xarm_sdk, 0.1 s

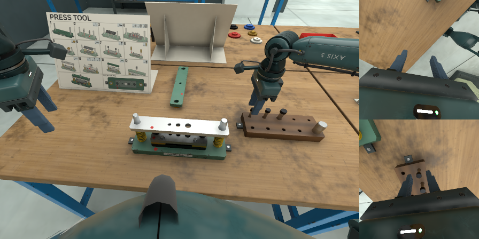R 502 -297 927, 0 0 -100, 99 -17 0, 35. L 398 271 1042, 0 0 -100, -96 -28 0, 60. Base. Head -5 48. Camera 108 -7 1324, 67 -6 -74, -9 -100 0
right.set_servo_cartesian([501.7, -297.3, 926.7, -179.9, -0.2, 80.1])
right.set_gripper_position(274)
left.set_servo_cartesian([398.1, 271.0, 1042.1, -179.9, 0.0, -73.6])
left.set_gripper_position(462)
base.move(0.0, 0.0, 0.0)
head.move(-5.0, 47.9)

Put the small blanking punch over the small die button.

right.set_servo_cartesian([501.7, -296.8, 921.5, -179.9, -0.2, 80.2])
left.set_servo_cartesian([398.1, 271.1, 1042.2, -179.8, 0.0, -73.6])
base.move(0.1, 0.0, 0.0)
